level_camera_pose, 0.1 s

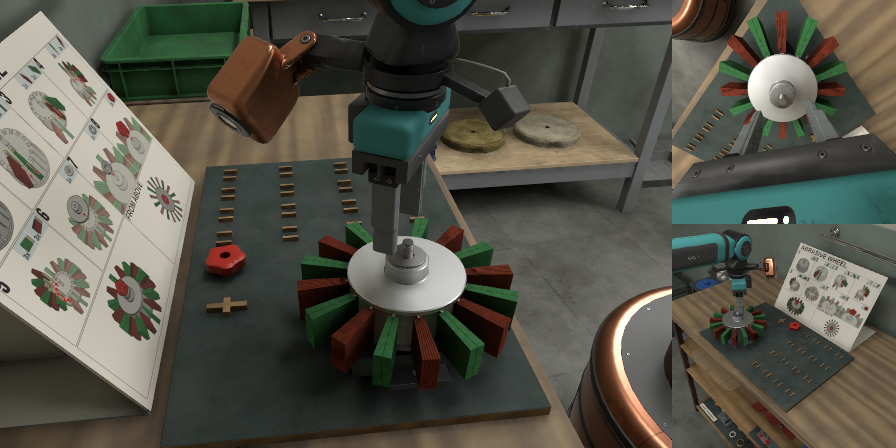R 54 295 431, 0 100 0, -43 0 -90, 58. Camera 441, -1 57 82, 100 1 0
R513574358500600500457500410058

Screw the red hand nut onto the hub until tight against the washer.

R504574362500600500495500400058
